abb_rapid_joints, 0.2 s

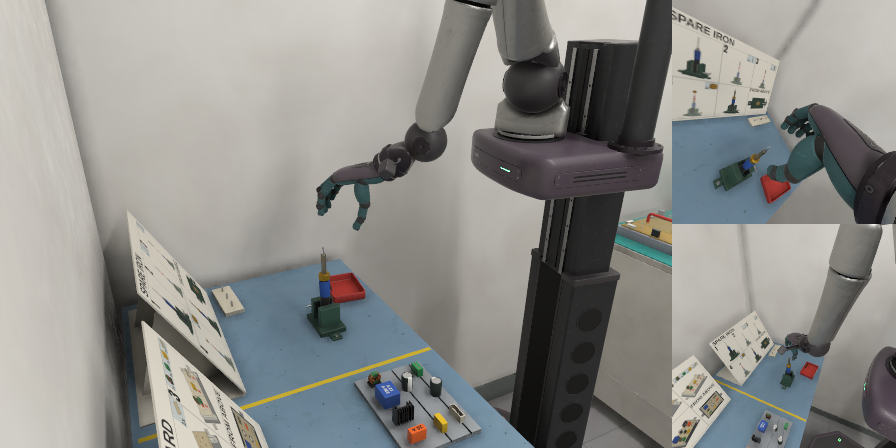R joints -38 43 -22 133 57 -38 3, 461 -11 285, 23 -18 -96, 76 -58 29, 63, tips 15 8 125, 21 85 125, 4 86 125, -13 86 122, -28 89 109. Torso joints 915. Base. Camera 660 913 660, -19 -90 -38, -98 21 -3
MoveAbsJ [-37.7,42.7,-21.8,133.0,56.7,-38.2,3.4], vmax, fine, tool0;
g_MoveTo 63.0;
Set_thumb [14.6,7.6,124.5];
Set_index [20.9,85.5,125.4];
Set_middle [4.2,85.8,125.2];
Set_ring [-12.7,86.4,121.7];
Set_little [-27.6,88.5,108.9];
Set_torso [915.0];
Set_base [0.0,0.0,0.0];

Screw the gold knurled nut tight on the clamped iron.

Stop;
